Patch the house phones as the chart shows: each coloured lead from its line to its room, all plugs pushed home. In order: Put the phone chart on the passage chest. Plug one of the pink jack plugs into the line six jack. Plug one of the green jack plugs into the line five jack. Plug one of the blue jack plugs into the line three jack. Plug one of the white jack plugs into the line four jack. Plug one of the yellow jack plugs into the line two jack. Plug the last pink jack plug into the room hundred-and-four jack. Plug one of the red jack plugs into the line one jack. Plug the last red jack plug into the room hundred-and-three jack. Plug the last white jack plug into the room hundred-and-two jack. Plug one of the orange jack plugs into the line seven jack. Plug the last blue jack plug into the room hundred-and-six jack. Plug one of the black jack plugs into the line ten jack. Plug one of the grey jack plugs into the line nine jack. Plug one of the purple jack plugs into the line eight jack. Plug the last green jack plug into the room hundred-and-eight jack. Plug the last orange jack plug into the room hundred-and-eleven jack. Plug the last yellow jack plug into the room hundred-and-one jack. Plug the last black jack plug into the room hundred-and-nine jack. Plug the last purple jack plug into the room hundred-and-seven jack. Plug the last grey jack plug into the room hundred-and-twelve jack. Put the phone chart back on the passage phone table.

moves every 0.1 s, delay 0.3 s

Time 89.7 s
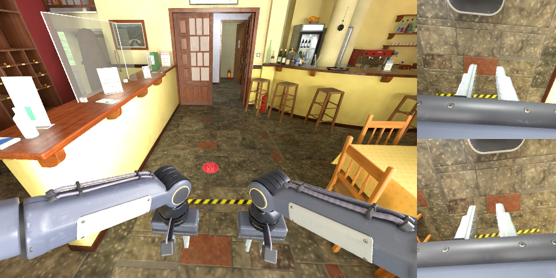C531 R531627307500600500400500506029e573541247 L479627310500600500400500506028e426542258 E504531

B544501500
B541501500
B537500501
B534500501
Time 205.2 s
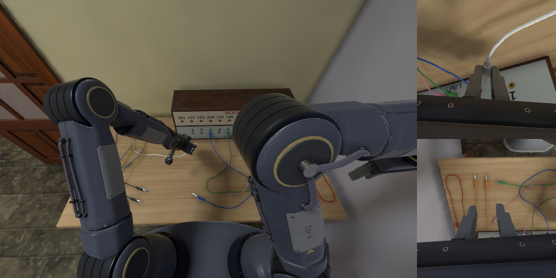C552 R597600295499599511401500490029e520539276 L482672366526586543414500551012e447552308 E500552

L553495513500475501500
L553496515501475501500
L545501516501478500500
L529509517501485500500
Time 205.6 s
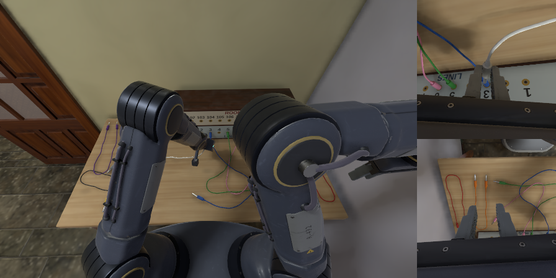C552 R597600295499599511401500490029e520539276 L498670369513587548403500525012e474552302 E500552

L515516520500492500500
L504519519
L500516515
L499509507
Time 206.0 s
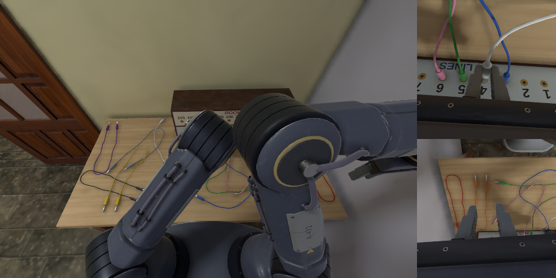C552 R596600295499599511401500490029e520539276 L513672376498586550400500498012e499563294 E500552

hold
hold
L499499499
hold
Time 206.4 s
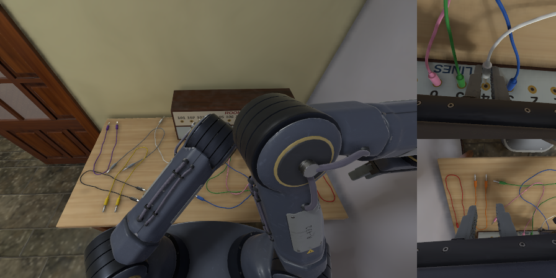C552 R596600295499599511401500490029e520539276 L514678382498587550400500497012e501570300 E500552

hold
L498499499
L497499499
hold
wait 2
